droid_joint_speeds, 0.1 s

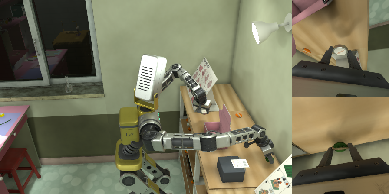R joints 104 26 -113 47 -80 61 -157, 692 -275 56, 45 -2 -89, 5 100 0, 50. L joints 120 32 -109 111 -89 96 -54, 440 174 94, 28 36 -89, -80 60 0, 46. Torso joints 315. Base. Camera -16 -1353 1121, 4 86 -50, 100 -7 -4

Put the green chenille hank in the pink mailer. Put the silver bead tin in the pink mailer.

[0.00, 0.00, 0.00, 0.00, 0.00, 0.00, 0.00, 0.58, -0.05, -0.13, 0.13, 0.01, -0.12, -0.20, -0.50, 0.62, 0.000, 0.000, 0.000, 0.00]
